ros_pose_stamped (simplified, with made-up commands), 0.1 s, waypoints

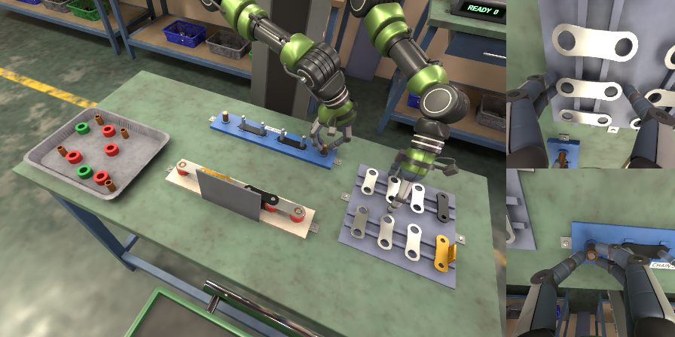R 331 161 892, 0 0 -100, -9 -100 0, 13, tips 0 -16 146, 12 15 147, -12 14 147. L 429 344 861, -2 0 -100, 97 -23 -2, 98, tips 0 58 146, 12 -57 146, -12 -57 147. Base. Camera 884 43 1439, -62 -9 -78, -18 98 2
right_pose: {position: {x: 0.3314, y: 0.1614, z: 0.8924}, orientation: {x: 0.999, y: -0.043, z: 0.001, w: 0.001}}
right_gripper: {position: 0.0132}
right_thumb: {thumb_x: 0.0000, thumb_y: -0.0158, thumb_z: 0.1455}
right_index: {index_x: 0.0115, index_y: 0.0150, index_z: 0.1472}
right_middle: {middle_x: -0.0115, middle_y: 0.0139, middle_z: 0.1465}
left_pose: {position: {x: 0.4285, y: 0.3443, z: 0.8614}, orientation: {x: -0.783, y: -0.622, z: 0.006, w: 0.006}}
left_gripper: {position: 0.0978}
left_thumb: {thumb_x: 0.0000, thumb_y: 0.0582, thumb_z: 0.1458}
left_index: {index_x: 0.0115, index_y: -0.0569, index_z: 0.1465}
left_middle: {middle_x: -0.0115, middle_y: -0.0566, middle_z: 0.1466}
base: {forward: 0.0000, left: 0.0000, turn_left: 0.000}

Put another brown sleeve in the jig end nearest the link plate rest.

right_pose: {position: {x: 0.3339, y: 0.0907, z: 0.9324}, orientation: {x: 0.999, y: -0.048, z: -0.002, w: 0.001}}
right_gripper: {position: 0.0242}
right_thumb: {thumb_x: 0.0000, thumb_y: -0.0214, thumb_z: 0.1455}
right_index: {index_x: 0.0115, index_y: 0.0206, index_z: 0.1473}
right_middle: {middle_x: -0.0115, middle_y: 0.0205, middle_z: 0.1466}
left_pose: {position: {x: 0.4284, y: 0.3438, z: 0.8615}, orientation: {x: -0.783, y: -0.622, z: 0.007, w: 0.007}}
left_gripper: {position: 0.0974}
left_thumb: {thumb_x: 0.0000, thumb_y: 0.0582, thumb_z: 0.1448}
left_index: {index_x: 0.0115, index_y: -0.0572, index_z: 0.1464}
left_middle: {middle_x: -0.0115, middle_y: -0.0570, middle_z: 0.1466}
base: {forward: 0.0001, left: 0.0001, turn_left: 0.000}
